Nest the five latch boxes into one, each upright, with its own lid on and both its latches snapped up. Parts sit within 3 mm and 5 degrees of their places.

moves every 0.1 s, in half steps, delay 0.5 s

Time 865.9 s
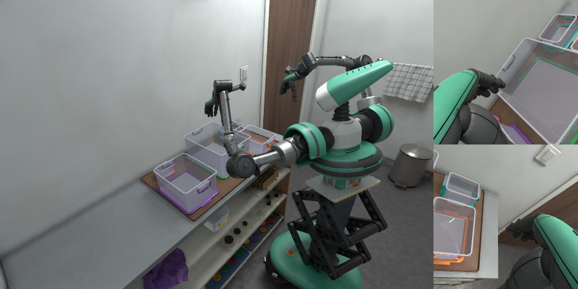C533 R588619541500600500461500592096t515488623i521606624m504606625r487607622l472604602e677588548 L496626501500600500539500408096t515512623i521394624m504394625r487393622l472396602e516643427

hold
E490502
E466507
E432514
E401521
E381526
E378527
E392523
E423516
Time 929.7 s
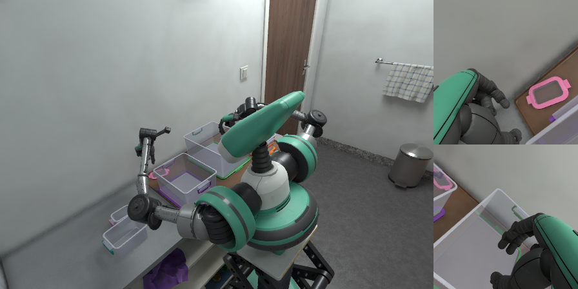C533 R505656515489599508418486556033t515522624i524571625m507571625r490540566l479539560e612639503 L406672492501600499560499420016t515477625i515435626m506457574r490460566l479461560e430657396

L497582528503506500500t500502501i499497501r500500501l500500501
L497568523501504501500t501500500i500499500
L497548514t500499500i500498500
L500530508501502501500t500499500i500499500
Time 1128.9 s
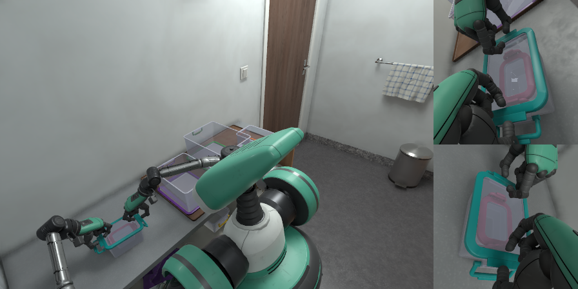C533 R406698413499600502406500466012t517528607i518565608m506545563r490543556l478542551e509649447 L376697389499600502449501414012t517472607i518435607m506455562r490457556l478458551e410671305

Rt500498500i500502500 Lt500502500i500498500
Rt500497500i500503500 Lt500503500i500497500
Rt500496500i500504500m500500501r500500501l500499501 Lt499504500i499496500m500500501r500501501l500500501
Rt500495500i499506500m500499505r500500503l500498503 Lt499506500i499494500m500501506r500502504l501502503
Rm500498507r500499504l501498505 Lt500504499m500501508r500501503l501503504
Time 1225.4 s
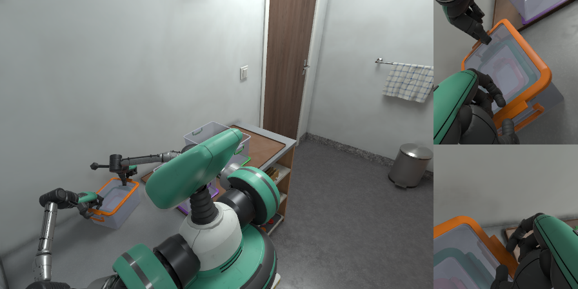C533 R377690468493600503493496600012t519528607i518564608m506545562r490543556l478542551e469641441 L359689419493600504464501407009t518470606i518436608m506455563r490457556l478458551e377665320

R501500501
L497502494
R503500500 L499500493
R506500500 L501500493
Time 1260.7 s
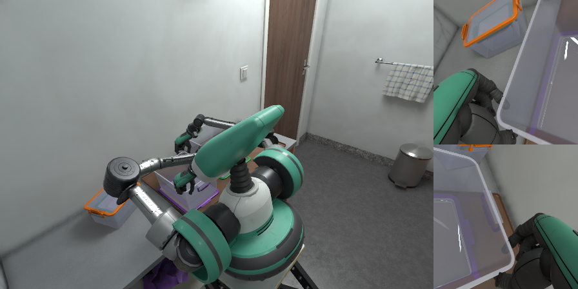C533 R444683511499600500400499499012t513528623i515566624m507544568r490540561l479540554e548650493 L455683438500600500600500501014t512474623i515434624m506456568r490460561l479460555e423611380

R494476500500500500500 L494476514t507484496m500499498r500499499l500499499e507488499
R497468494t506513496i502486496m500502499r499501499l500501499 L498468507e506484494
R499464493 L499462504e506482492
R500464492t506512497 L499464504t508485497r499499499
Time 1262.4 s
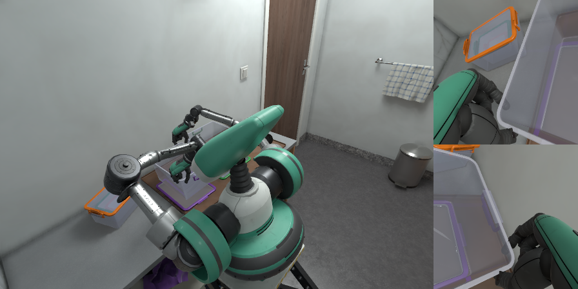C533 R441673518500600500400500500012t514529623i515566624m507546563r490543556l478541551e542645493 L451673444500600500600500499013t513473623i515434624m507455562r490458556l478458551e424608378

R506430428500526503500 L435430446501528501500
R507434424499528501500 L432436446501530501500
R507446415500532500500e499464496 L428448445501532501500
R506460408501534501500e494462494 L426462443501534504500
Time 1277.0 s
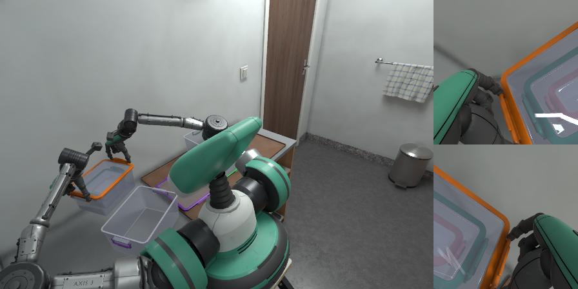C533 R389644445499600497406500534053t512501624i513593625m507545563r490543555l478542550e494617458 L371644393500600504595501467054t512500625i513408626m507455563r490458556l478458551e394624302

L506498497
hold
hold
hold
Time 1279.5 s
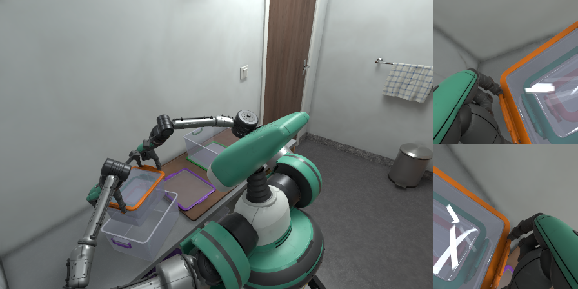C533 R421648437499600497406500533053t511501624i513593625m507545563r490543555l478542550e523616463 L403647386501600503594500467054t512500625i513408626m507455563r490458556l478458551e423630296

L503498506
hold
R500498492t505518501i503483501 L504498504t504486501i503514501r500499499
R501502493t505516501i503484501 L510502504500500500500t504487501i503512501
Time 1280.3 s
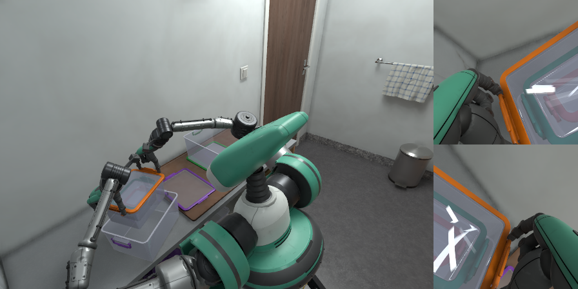C533 R420650438499600497406500533053t511500624i513593625m507545563r490543555l478542550e523617463 L402650387501600503594500467054t511500625i512407626m507455563r490458556l478458551e423631296

R500550492 L506550503
R500552492t505512501e501516507 L504552504
R499554493501498501500e499514504 L504554504
R500554492i503489501 L504554504t504493501
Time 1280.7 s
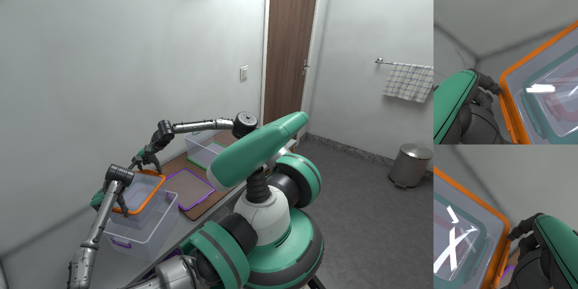C533 R421655438499600496405500532054t511500624i513593625m507545563r490543555l478542550e524620465 L404655387501600503595500469054t511500625i512407626m507455563r490457556l478458551e423632296

R500552492 L504554504
R500552492 L504554504i503508501
R497554491 L504554501t504491501i503510501
R497550491 L503550503
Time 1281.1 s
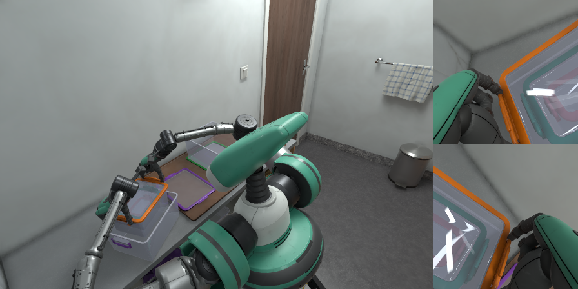C533 R421667438499600497405500531054t511500624i513593625m507545563r490543555l478542550e524624467 L404666387501600503595500469054t511500625i512407625m507455563r490457556l478458551e424636294

R499544493e496516501 L504542504
R500530492e497508500 L504530504
R500514492e496504499 L504516504
R500504492e499500499
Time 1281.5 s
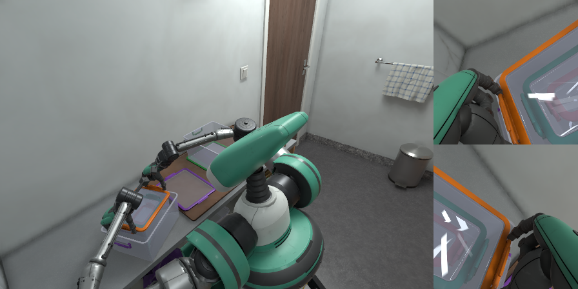C533 R421678438499600497405500531054t511500624i513593625m507545563r490543555l478542550e524629468 L404678387501600503595500469054t511500625i512407625m507455563r490457556l478458551e424639292

hold
hold
L503498503
hold
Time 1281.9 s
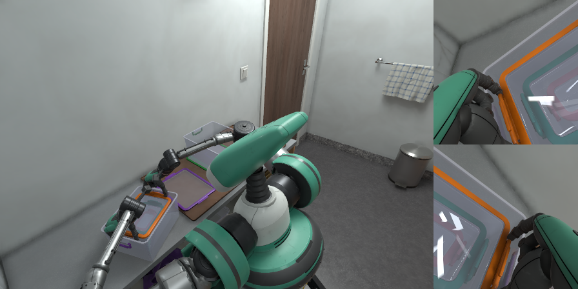C533 R421686438499600497405500531054t511500624i513593625m507545563r490543555l478542550e523631469 L404685387501600503595500469054t511500625i512407625m507455563r490457556l478458551e424641292

hold
L503498503
R499494490501500501500 L501500504503502500500
R499498490 L500504503
R499500490503500500500 L501506501503502500500
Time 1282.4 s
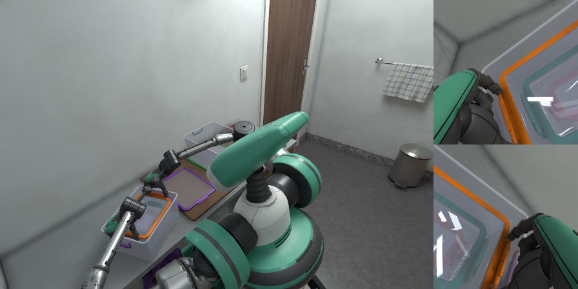C533 R421686438499600497405500531054t511500624i513593625m507545563r490543555l478542550e523631469 L404686387501600503595500469054t511500625i512407625m507455563r490457556l478458551e424641292

R500502494 L501506501503502500500
R500500497 L501502501
R501500499
R503500500 L501500501
hold
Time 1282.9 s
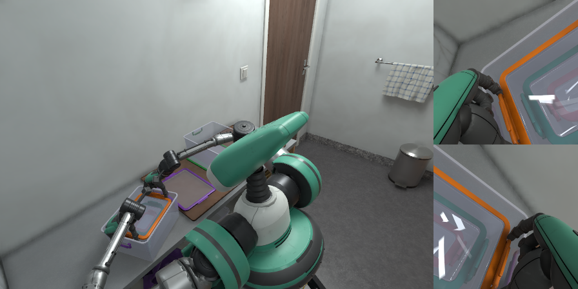C533 R421686438499600498405499532054t511500624i513593625m507545563r490543555l478542550e523631468 L404687387501600504595500469054t511500625i513407625m507455563r490457556l478458551e425642291

hold
Lt501491501
hold
hold
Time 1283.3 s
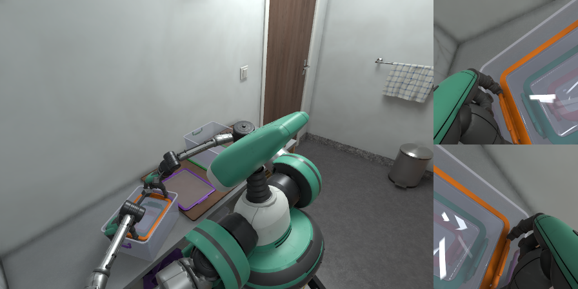C533 R421687438499600499405499532054t512500624i514593625m507545563r490543555l478542550e523631469 L404687387501600505595501468054t512500625i513407625m507455563r490457556l478458551e425642290

Rt501506501i500494501 Lt501496501i501505501
Rt499500500i500500501 Lt501500500i500501500
Rt500499500i500501500 Lt500501500i500499500
Rt501498500i501501500 Lt500502500i500498500
Rt501498500i501502500 Lt500502500i500498500
Rt501497500i501503500 Lt501503500i501497500
Rt502492500i501507500m500499504r500498504l500498503 Lt503506500i502494500m500500503r500501504l500501503
Rt504492500i502507499m500498507l500499503 Lt504507499i503493499m500501505
Rt504493499i502507499m500498508r500498507l501498506 Lt505506499i504493499m500501511r500502507l501502506
Rt505496499i503505499m500500506r500500504l501499503 Lt505505499m500500510
R499498501m500501505r500500503 Lt505505499m499499509r500500504l500500503
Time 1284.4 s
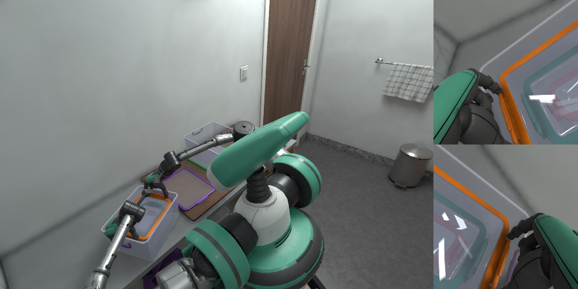C533 R422687438499600499405499532057t512498624i514596625m507545563r490543555l478542550e523631469 L404687387501600505595501468058t511503625i512405625m507455563r490457556l478458551e425642290

Rt505498500i502501500r500500502l501499503 L500498500t505504499i503496499m499499507r500500502l500500502
R500492500t502505502i500497501r500499503 L500492500t505503499m499499505r500500502l500500502
R500484500t501511503i500491502m500500498r500499501l500500501 L500484500i502498499
R501470501t500514503i500488503m500500497r500500497l500500498 L500470500t502499500i500501500m500500499r500501502
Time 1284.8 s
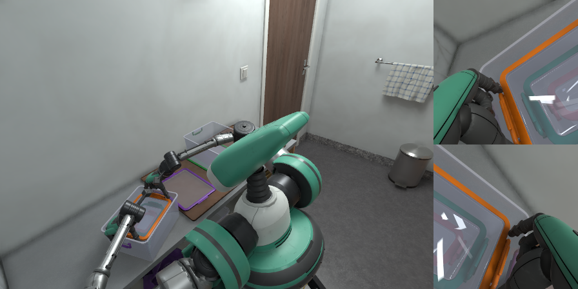C533 R422687438499600499405499532067t513491624i514603624m507542570r490541561l478540555e523631469 L404687387501600505595501468065t513508624i514399625m507457570r490459561l478460555e425642290

R501456501t499499500i499501500m500500501r500500502l500500501 L501456499t498493502i498504501m501501496
R500454500r500500502 L501452499t497496501i498500500
R500460500r500500502l500500502 L501460499
R500474500t500497499r500500501l500500501 L499474499m500500499
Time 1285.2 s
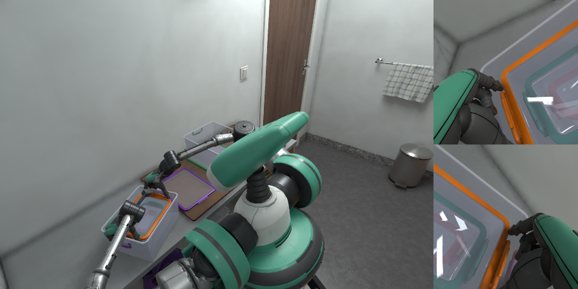C533 R422686438499600499405499531067t516491624i516603625m507544574r490541564l479539558e523631469 L404686387501600505595501468071t517511623i517395624m506456579r490459565l478460559e425642290

hold
hold
hold
R501498499
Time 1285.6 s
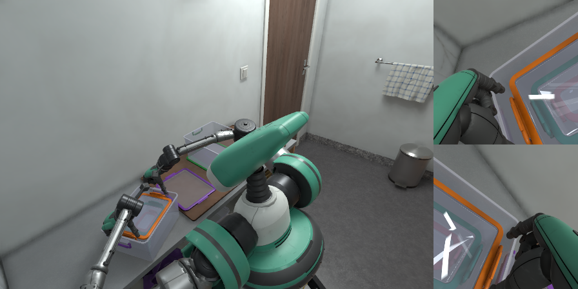C533 R422677438498600499405499532063t515494625i515600625m507543574r490540565l479539559e524628468 L404678386501600505595501468064t516507624i516400626m506457575r490460566l478460559e425640290

R501500499499500501500 Li500501500
R500502497496500501500 L501500504503502500500
R499504496493500501500 L503502509506502497500
R496506493489502503500 L506504514509500497500
R496510490487502504500e506508506 L505506520510500496500
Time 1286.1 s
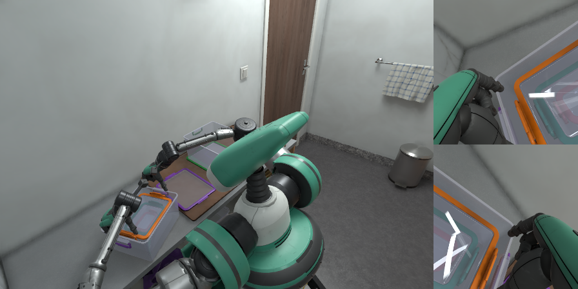C533 R422675438499600499405499532065t515492624i515601625m507544574r490540566l479539559e524627468 L404676386501600505595501468065t515507624i515398625m506457575r490460566l478460559e425640290

R496512487484500504500e506508506 L507508521511500494500
R496512487484500504500e503514506 L505506520511500494500
R496508490487500504500 L504504516510500496500
R497506491491500503500 L503504511509500497500
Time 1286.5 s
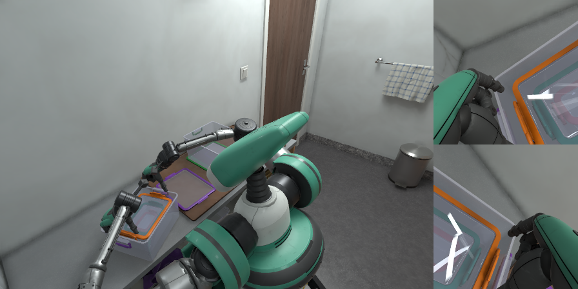C533 R421676437498600495405499532065t515492624i515601625m507544574r490540566l479539559e524629469 L404676388502600508594501467065t515508624i515399625m506457575r490460566l478460559e425640290

R499502496
hold
hold
hold
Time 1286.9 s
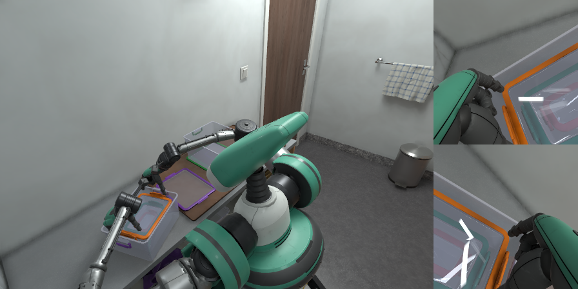C533 R420678434495599484405500532065t515492624i515601625m507544574r490540566l479539559e525631470 L405678392506599515594500467065t515508624i515399625m506457575r490460566l478460559e425641291

hold
R500500500
hold
hold
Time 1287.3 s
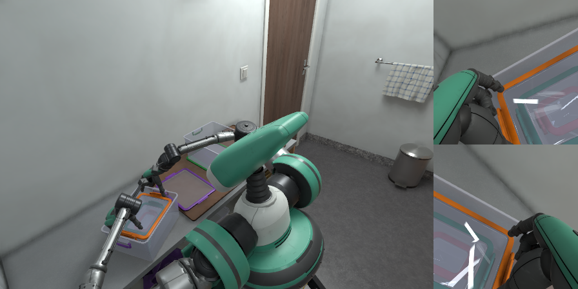C533 R420679433494598482405500532065t515492624i515601625m507544574r490540566l479539559e525632470 L406678393506598518594500467065t515508624i515399625m506457575r490460566l478460559e425641291

R500506500 L500504500
R500512500 L500512500
R500522500 L501522501
R500528500 L500528500
R500528500 L500528500
R500524500 L501524499
R500516500 L501516499
R500508500 L500508500
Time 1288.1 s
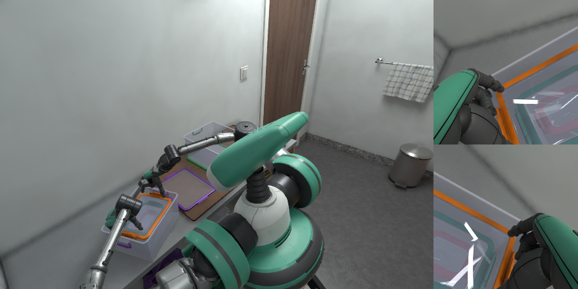C533 R420681433494598482405500532065t515492624i515601625m507544574r490540566l479539559e525633470 L406681394507598518594500467065t515508624i515399625m506457575r490460566l478460559e425641291

L500504500
hold
hold
hold
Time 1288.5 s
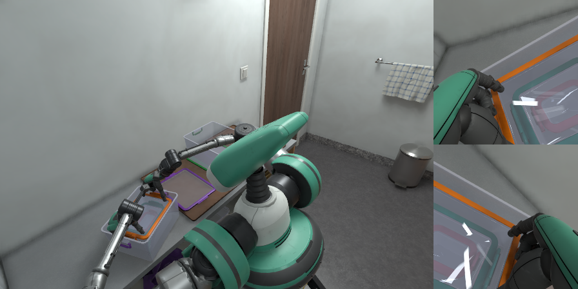C533 R420687434494598482405500532065t515492624i515601625m507544574r490540566l479539559e524636471 L406686393507598518594500467065t515508624i515399625m506457575r490460566l478460559e425642290

R501502499 L500502500
R501504499 L500504500
R500504500 L500504500
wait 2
R500502500 Li499500500
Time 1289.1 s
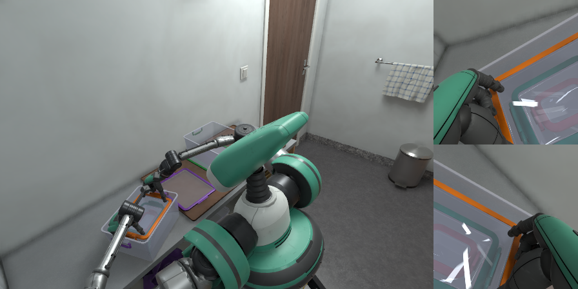C533 R420687434494598482405500532065t515492624i515601625m507544574r490540566l479539559e524636471 L406686394506598518594500467065t515508624i515399625m506457575r490460566l478460559e425643290

R500504500
Ri501499500
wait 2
Lt500499501
hold
R500504497t500501501i500499501 L500504497
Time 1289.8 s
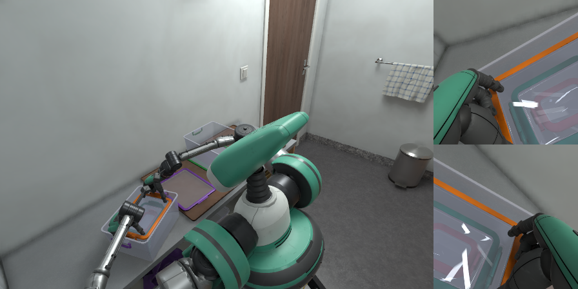C533 R420688433494598482405500532066t515492624i515601625m507544574r490540566l479539559e524636471 L406687394506598519594500467065t515508624i515399625m506457575r490460566l478460559e425643290

R500504494 L500504494
R501504493 L500502492
R500504492t500501500 L500502492
R500504492 L500504492t499500500
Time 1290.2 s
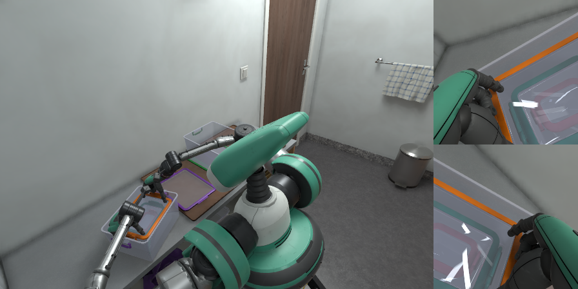C533 R420688433494598482405500532066t515492624i515601625m507544574r490540566l479539559e524636471 L406687394506598519594500467065t515507624i515399625m506457575r490460566l478460559e425643290

R500504492t500502501i500497501 Li500501500
Rt500507502i500492502m500500497r500500498l500501498 L501502496
Rt500509502i500489502r500500497l501500497 Lt498501500i500502501
Ri500490502m500500497 Li500503501
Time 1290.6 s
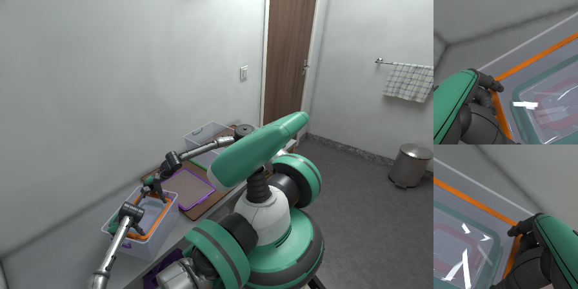C533 R420688433494598482405500532065t515493624i515601625m507544574r490540566l479539559e524636470 L406687392506598519594500467064t516507625i515399625m506457575r490460566l478460559e426643289

Rt501508502m500500497r500500497l501501497 Lt497502499i499504501
R501506499t501504501i500498501m500500497r500500497l501500498 Li499504501
R499504499t501502500i501500500m500500497l500500498
R499502499t500499500i500501500m500500497r500501498l500501498 L500500500i499504501
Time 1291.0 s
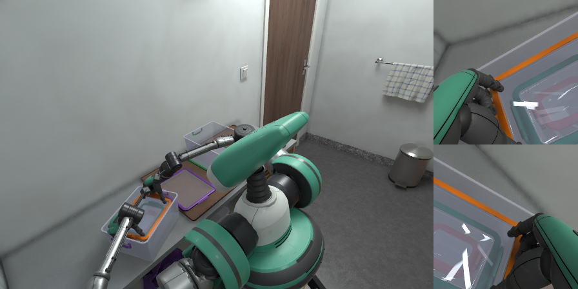C533 R420688432494598482405500532061t514495625i515598626m507544572r490540564l479539558e524636470 L406687392506598519594500467064t516506625i515398625m506457575r490460566l478460559e426643288

R499498499t500501500 L500498500t496502500
R499492499t501500500m500500499l500501500 L501492499
R500474500t501502500i500499500m500500501e501484499 L501480499i500502500
R501458501t500505501i500495501m500501500r499501499e503474497 L501466499499500501500i500499500
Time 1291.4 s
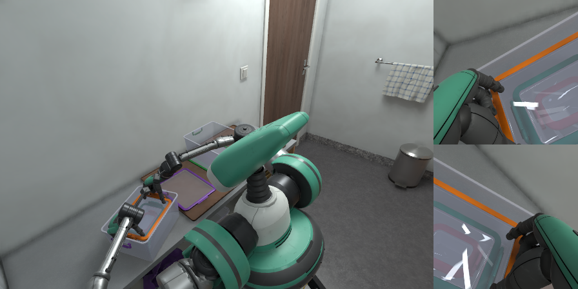C533 R420687432494598482405500532057t515498626i515595627m507544569r490540561l479539555e524636470 L406687392506598519594500467064t516507624i515400625m506457575r490460566l478460559e426643288

R506454511510500499500t500495499i500505499m500500506r500498504l501497504 L497460491494500503500t501499500i500496499
R508460523520500495500i500507498r500497504 L493462484487500504500t503499500i501496499
R508468526523500492500m500500506r500498504 L492470477483500506500
R505474523521500493500t500497499r500500502 L492478477482500507500e496486507
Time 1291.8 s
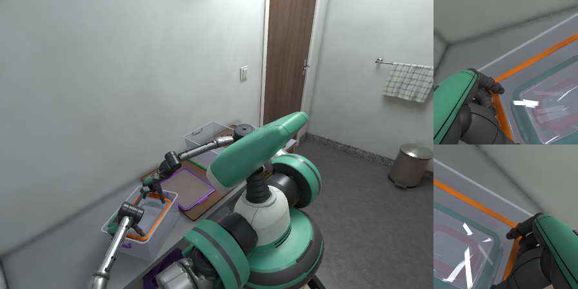C533 R419685432494598482405500532057t515498626i515596627m507544567r490541560l479541554e524635470 L406685392506598518594500467064t513509624i514403626m506457575r490460566l478460559e426643288

R503484514l500501501 L493488484i500497499e497490506
Rr500501501 L497496494494500503500e497494503
R503504500r500501501 Le497500503
Rr500501501l500501501
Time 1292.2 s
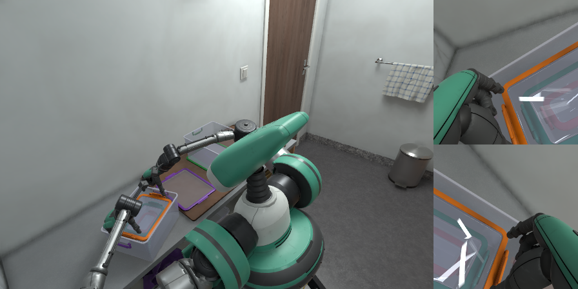C533 R421677436497600493405499532063t515494625i515600625m507544573r490539564l479538558e524629469 L405677388503599511595500467063t515508624i515402626m506457575r490460566l478460559e426641290

hold
hold
hold
hold
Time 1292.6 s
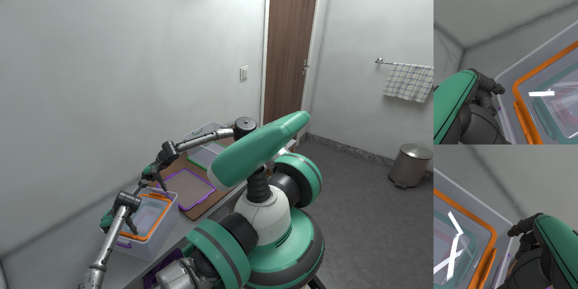C533 R421675438498600498405499532065t515493624i515601625m507544574r490540565l479539559e524626468 L404676386501600505595501467063t515508624i515403626m506457575r490460566l478460559e425640290

R501500501501498499500
hold
hold
hold
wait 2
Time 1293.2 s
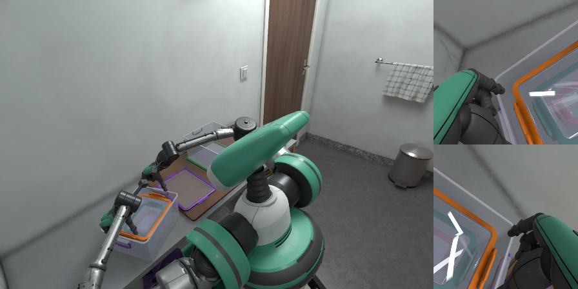C533 R421675438498600498405499532065t515493624i515601625m507544574r490540566l479539559e524626468 L404676386501600505595501467063t515508624i515402626m506457575r490460566l478460559e425640290

R501500501
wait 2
R501498499
hold
L501498499
R500494500 L501492499
R500488500 L500486500
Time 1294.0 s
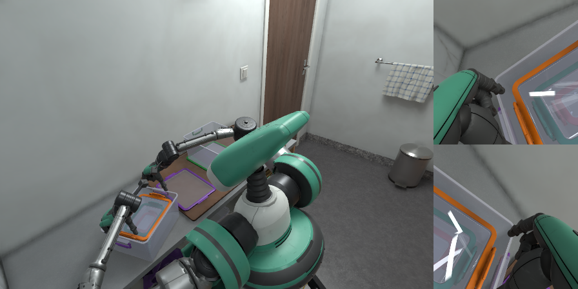C533 R422675438499600499405499531065t515493624i515601625m507544574r490540566l479539559e524626468 L404676386501600505595501467063t515508624i515402626m506457575r490460566l478460559e425640290

R500482500 L500484500
R500482500 L500484500
R500482500 L500484500
R500484500 L500484500
R500490500
L500496500
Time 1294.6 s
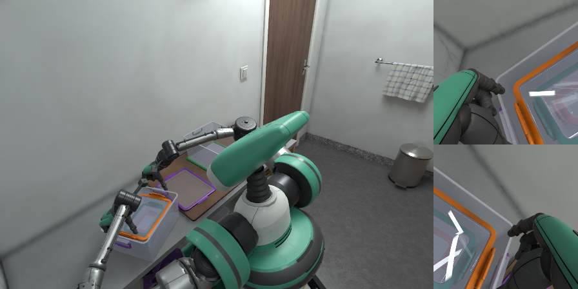C533 R422674438499600499405500531065t515493624i515601625m507544574r490540566l479539559e524626468 L404674386501600505595501468063t515508624i515402626m506457575r490460566l478460559e425639290

hold
hold
B500496500
B501484501
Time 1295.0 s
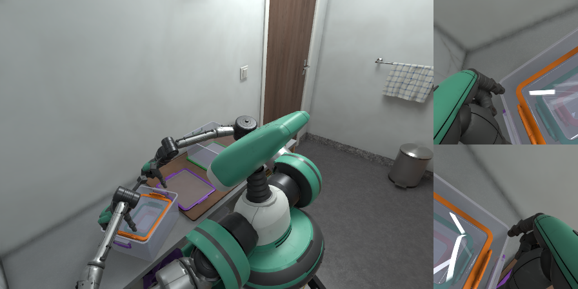C533 R422670438499600499405499531065t515493624i515601625m507544574r490540566l479539559e524625467 L404671386501600505595501467063t515508624i515402626m506457575r490460566l478460559e425639291

B502468501
B503454501
B503448501
R507498507 B503450502
B502461502
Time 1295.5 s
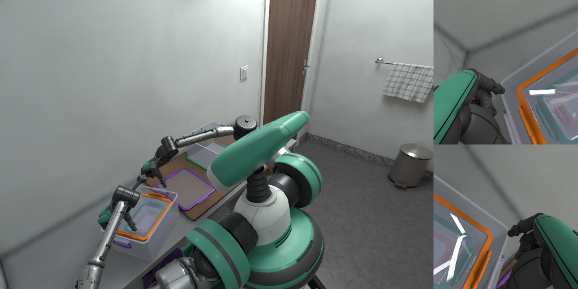C533 R422670439499600499405500531065t515493624i515601625m507544574r490540566l479539559e526625469 L404671386501600505595501467063t515508624i515402626m506457575r490460566l478460559e427639293

L494502491 B501476501
hold
hold
hold
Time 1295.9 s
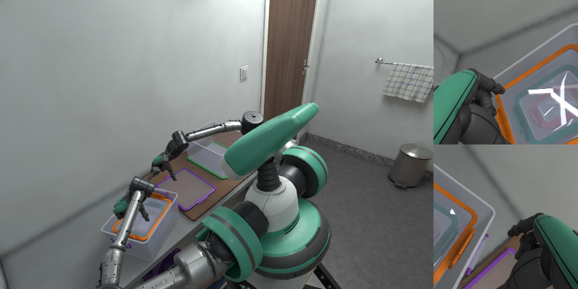C533 R435670454499600499405499531065t515493624i515601625m507544574r490540566l479539559e539625485 L417671402501600505595501468063t515508624i515402626m506457575r490460566l478460559e440639308

hold
hold
hold
hold
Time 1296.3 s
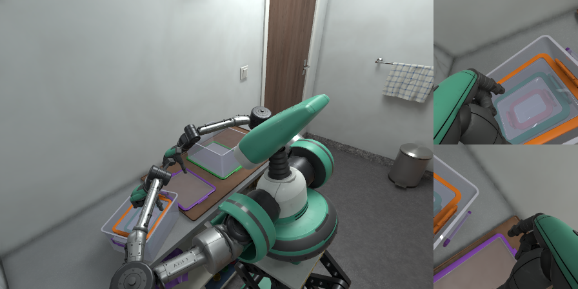C533 R441670460499600498405499531065t515493624i515601625m507544574r490540566l479539559e543625489 L423671408501600505595501468063t515508624i515402626m506457575r490460566l478460559e444639312

hold
hold
hold
hold
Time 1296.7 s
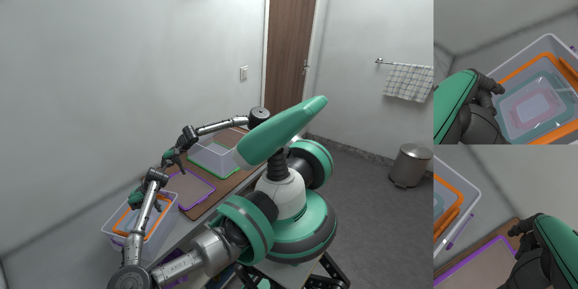C533 R440670459499600499405499531065t515493624i515601625m507544574r490540566l479539559e543625489 L423671407501600505595501468063t515508624i515402626m506457575r490460566l478460559e444639312

Li500496499
Lt500501500i500495498
Lt500503500i500493498
Lt500504499i500494498
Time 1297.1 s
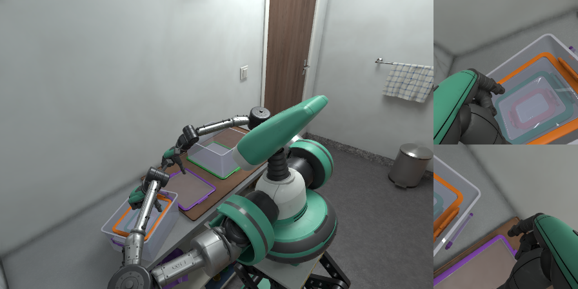C533 R440670459499600499405499531065t515493624i515601625m507544574r490540566l479539559e543625489 L423671407501600505595501468063t515508624i515402626m506457575r490460566l478460559e445639312

Lt500503499
hold
hold
hold
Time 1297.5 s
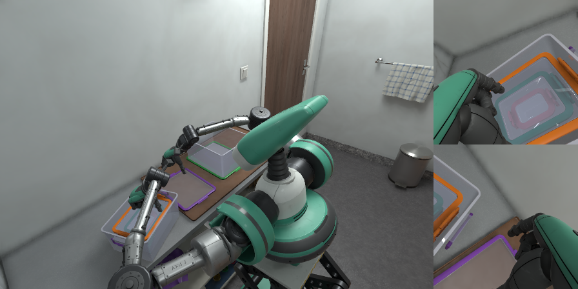C533 R440670459499600499405499531065t515493624i515601625m507544574r490540566l479539559e543625489 L423671407501600505595501468065t515508624i515400626m506457575r490460566l478460559e444639312

hold
hold
hold
hold
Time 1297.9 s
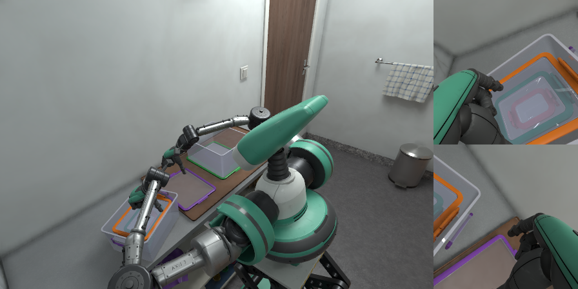C533 R440670459499600499405499531065t515493624i515601625m507544574r490540566l479539559e543625489 L423671407501600505595501468070t515512623i515396624m506457575r490460566l478460559e444639312

hold
Rt500498500i500502500
Rt500496499i500503499
Rt500496499i500504499
Rt500497499
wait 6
